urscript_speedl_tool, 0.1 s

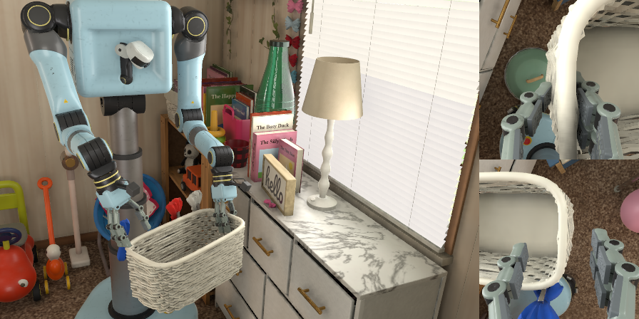R -238 613 1044, 40 91 -5, -57 20 -80, 63. L -8 734 1306, 13 91 -38, -69 -19 -70, 14. Camera 757, 1 36 93, 100 -4 0

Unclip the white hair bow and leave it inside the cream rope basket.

speedl(in_tool([-0.024, 0.020, 0.113, -0.04, 0.07, -0.02]), a=5) # right
rq_move(100) # right
speedl(in_tool([0.000, 0.000, 0.000, 0.00, 0.00, 0.00]), a=5) # left
rq_move(255) # left
